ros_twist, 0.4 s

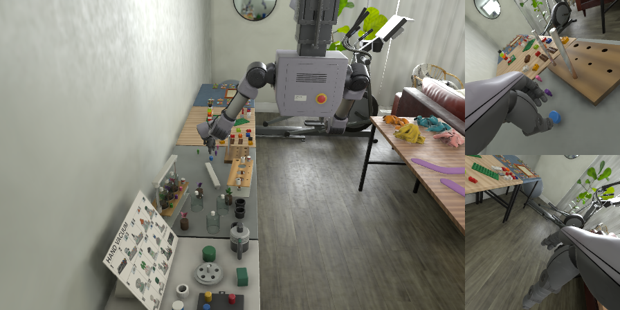R 621 -250 204, 0 0 -100, 100 0 0, 96, tips 15 -12 123, 26 105 124, 5 106 125, -16 106 122, -40 102 103. L 464 486 72, 1 -1 -100, -99 17 -1, 33, tips 15 -23 124, 23 -71 126, 5 -71 125, -11 -40 66, -27 -37 59. Base. Camera -1537 257 1092, 89 4 -46, 5 -100 1

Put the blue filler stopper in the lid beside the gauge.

right_twist: {linear: {x: 0.000, y: 0.000, z: 0.000}, angular: {x: 0.00, y: 0.00, z: 0.00}}
right_gripper: {position: 0.096}
right_thumb: {thumb_x: 0.000, thumb_y: 0.000, thumb_z: 0.000}
right_index: {index_x: 0.000, index_y: 0.000, index_z: 0.000}
right_middle: {middle_x: 0.000, middle_y: 0.000, middle_z: 0.000}
right_ring: {ring_x: 0.000, ring_y: 0.000, ring_z: 0.000}
right_little: {little_x: 0.000, little_y: 0.000, little_z: 0.000}
left_twist: {linear: {x: 0.002, y: 0.006, z: -0.023}, angular: {x: -0.01, y: 0.01, z: 0.00}}
left_gripper: {position: 0.033}
left_thumb: {thumb_x: 0.000, thumb_y: 0.000, thumb_z: 0.000}
left_index: {index_x: 0.000, index_y: 0.000, index_z: 0.000}
left_middle: {middle_x: 0.000, middle_y: 0.000, middle_z: 0.000}
left_ring: {ring_x: 0.000, ring_y: 0.000, ring_z: 0.000}
left_little: {little_x: 0.000, little_y: 0.000, little_z: 0.000}
cmd_vel: {linear: {x: 0.000, y: 0.000}, angular: {z: 0.000}}
